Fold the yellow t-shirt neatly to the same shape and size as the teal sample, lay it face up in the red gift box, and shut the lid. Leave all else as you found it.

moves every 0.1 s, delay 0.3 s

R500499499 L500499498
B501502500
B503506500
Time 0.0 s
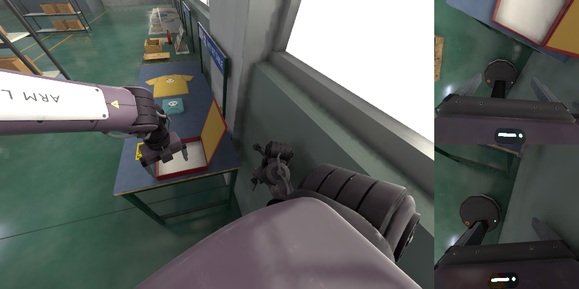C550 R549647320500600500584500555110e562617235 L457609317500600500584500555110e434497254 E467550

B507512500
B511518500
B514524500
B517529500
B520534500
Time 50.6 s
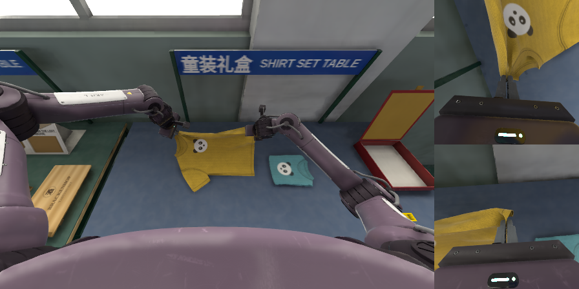C555 R546639370504581559600495499002e597596272 L447639369501593538469536412003e399541295 E500554

R500481508500500502500 L499481508
R500481508500500502500 L500481508502500500500e505491502
R501481508500500502500 L501481509503500500500
R500481508500500503500 L501481509503500500500
R500481508500500503500 L500482508503500501500
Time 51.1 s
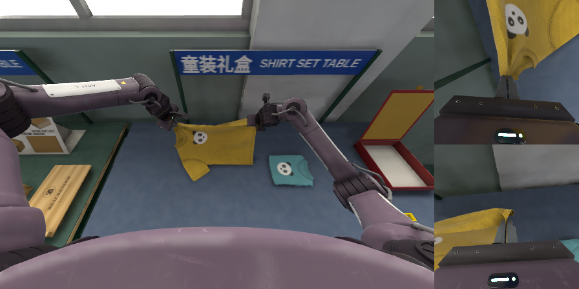C555 R546628375500581559600500500002e593594278 L447628375501591542469541414003e400536294 E500554

R500482507500500502500 L500481508503500500500
R500481508501500502500 L500481508503500500500
R500481508500500503500 L499482508503500500500
R500481507500500503500 L500481508
R500481508500500503500 L500481508502500500500
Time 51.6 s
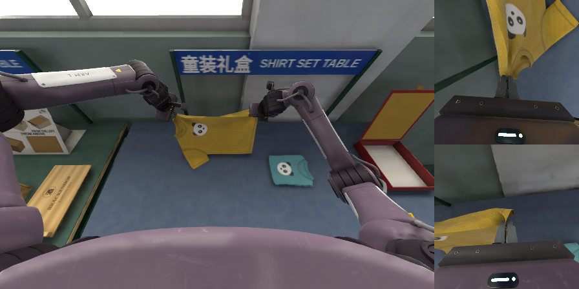C555 R546620380496581559600505500002e591592282 L448619380501588547468545416003e400533294 E500554

R500481508500500502500 L501481508503500500500
R501481507500500502500e497487512 L500481508503500500500
R500480507500500503500e501483511 L500481508503500500500e507493502
R500481507500500503500e503480511 L500482508503500500500
R501481508500500503500e503479510 L500481508503500500500
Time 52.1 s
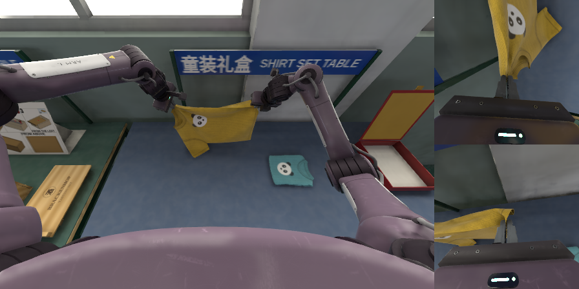C555 R546610385492581559600510500002e588587288 L448610385501586551468548418003e401530294 E500554

R501482507e503480509 L500482508503500500500
R500482507501500502500e502481508 L500483507
R500485505501500502500e501484507 L500485505502500500500
R500488504500500502500e499487506 L500488504
R500491502e499489505 L499491503501499500500
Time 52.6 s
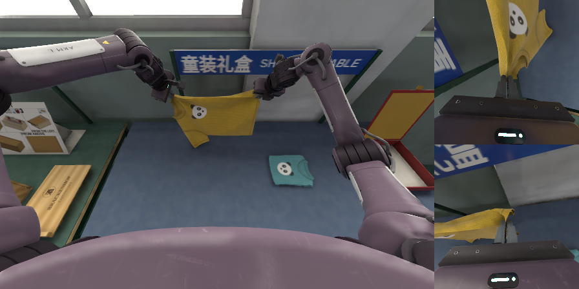C555 R546599390488580559599515500002e590575294 L448599391501583556468553421003e402526293 E500554

R500493501500500501500e500491503 L500494502501500500500
Re500495502 L500497500501500500500
hold
hold
hold
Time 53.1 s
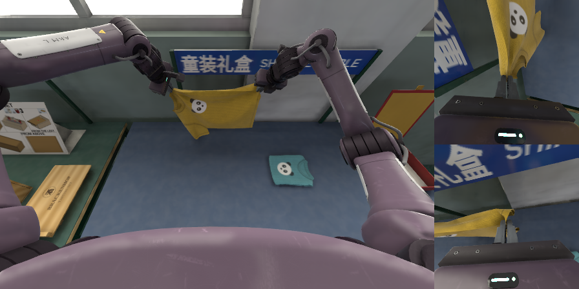C555 R546594393487580559599517500002e591570295 L448594393501582557468554422003e403524293 E500554

hold
L500499498
R499499498
hold
hold
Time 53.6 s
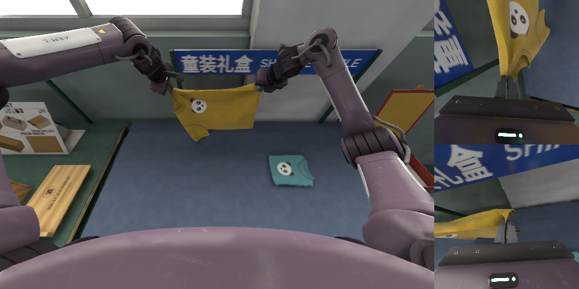C555 R546594393486580559599517500002e591570295 L447594393501582557469555422003e403524293 E500554

hold
hold
hold
hold
hold
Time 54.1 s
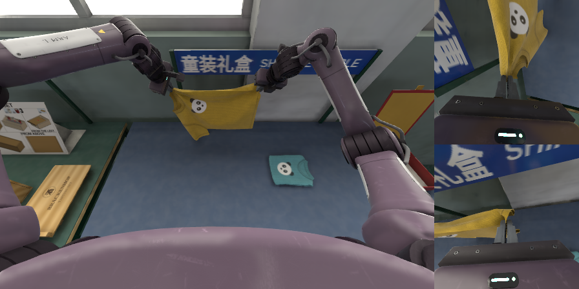C555 R546594393486580559599517500002e591570295 L447594393501582557469555422003e403524293 E500554

hold
hold
hold
hold
hold
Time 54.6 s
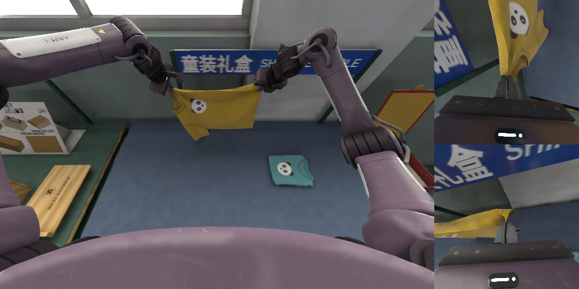C555 R546594393486580559599517500002e591570295 L447594393501582557469555422003e403524293 E500554

R500497499 L500497500
R500494501e499492503 L500495502
R500492503e498488505 L500492503
R500491504e498488505 L500491504
R500491504 L500490504
R500490504 L500491504
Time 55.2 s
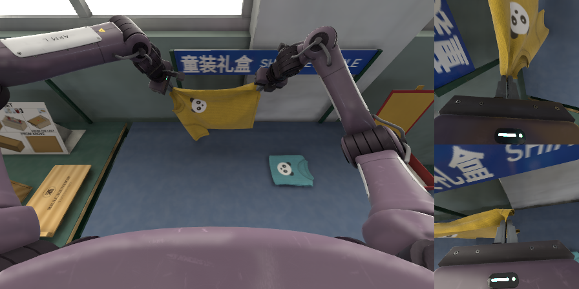C555 R546593394487580559599517500002e591567296 L448593394501582557469555422003e404524294 E500554

R500492503 L500492503
R500494502 L500494502
hold
R500498499 L500499499
hold
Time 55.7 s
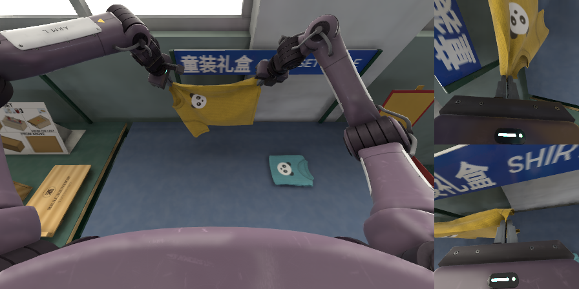C555 R546589396486580559599517500002e590564297 L448589397501582557469555422003e406523294 E500554

hold
hold
hold
hold
hold
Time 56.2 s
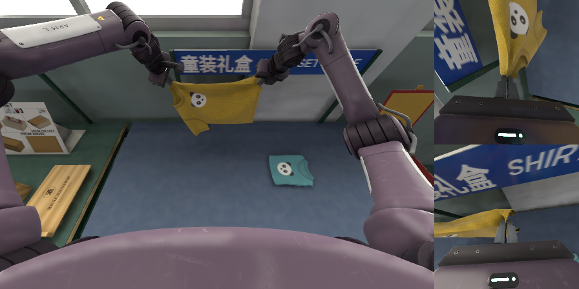C555 R546588397486580559599517500002e590563298 L448588397501582557469555422003e406523295 E500554

R500500495 L500500495
R500502492e505497498 L500502492
R500504487499500501500e509496496 L499504487
R500506483498500501500e508497496 L499506483
R500510478497500500500e510499494 L500509479
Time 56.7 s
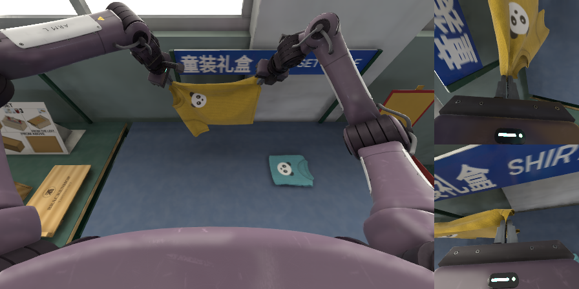C555 R546588396486580559599517500002e590564297 L448588397501582557469555422003e406523294 E500554

R500512475497499500500e513498492 L499511476
R500514474496499500500e515495491 L499514474
R500516474496499500500e513493492 L500515474
R499517474495499500500e513492492 L500517475501500500500
R499519474495499500500e511490493 L500518476
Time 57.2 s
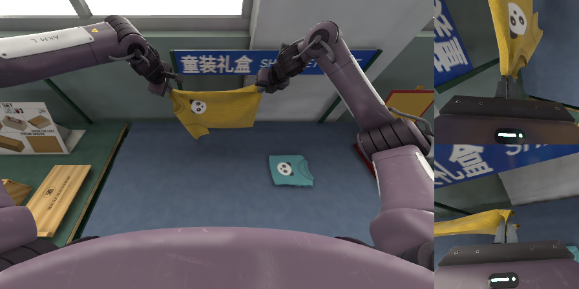C555 R546593387486582556598517499002e597563293 L447593388501582558469555422003e400524291 E500554

R500519475495499500500e510490493 L500518476
R500519476495499501500e509492493 L500518476501500500500
R500520476495499501500e509491493 L500520476
R501521475495499500500e507494494 L500520477
R501520476495499500500 L500520477501500500500
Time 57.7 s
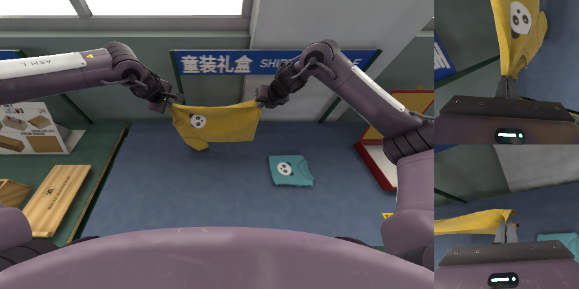C555 R546604374486586548599517499002e606558288 L447603375501581558469556423003e393527286 E500554

R500521476495499500500 L500521477
R500522477495499500500 L499520477501500500500
R499522477495499500500 L500520478
R500521476495499500500 L500521478501500500500e496507497
R500521477495499500500 L500521477
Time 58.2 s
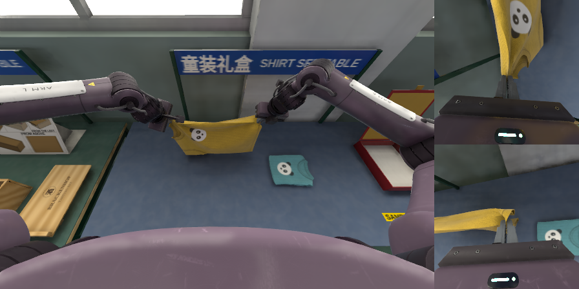C555 R546616360484591539599517500002e611558283 L447615362500580560469557424003e386533282 E500554

R500521477495499501500 L499521477501500500500
R500521476495499501500 L500521477
R500521476495499500500 L500520477501500500500e494515495
R500521476496499500500 L500520477e493518494
R500520476496500500500 L500520477501500500500
